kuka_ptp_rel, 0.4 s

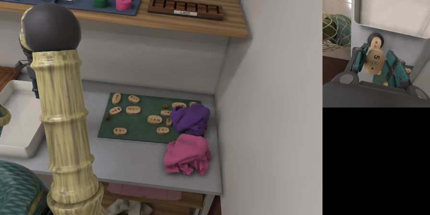R joints 157 -8 36 101 -9 -57 -47, 616 140 301, 0 0 -100, 100 -3 0, 49. Torso joints 562. Base. Camera -204 -416 1058, 74 6 -67, 15 -99 8

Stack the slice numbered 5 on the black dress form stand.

PTP_REL {A1 -2.45, A2 3.08, A3 0.17, A4 4.02, A5 0.56, A6 8.58, A7 -0.69}
GRIP(45.7)
